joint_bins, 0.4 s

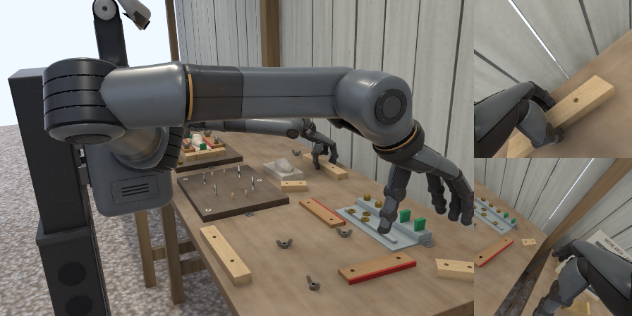R joints 68 137 -72 118 118 -47 -3, 423 -541 239, 0 0 -100, 100 0 0, 96, tips 17 -13 122, 29 106 123, 6 107 125, -18 107 121. L joints 54 47 -55 74 46 -55 43, 748 244 17, 1 1 -100, -100 0 -1, 35, tips 16 -19 123, 26 -70 124, 6 -70 124, -13 -40 65. Torso joints 611. Base. Camera -14 -981 542, 31 89 -32, 94 -35 -6

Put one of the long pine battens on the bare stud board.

128 128 128 128 128 128 128 255 128 128 128 128 128 128 128 128 128 128 128 128 129 129 129 129 129 127 128 50 129 124 126 128 131 127 128 132 127 128 128 126 128 128 128 128
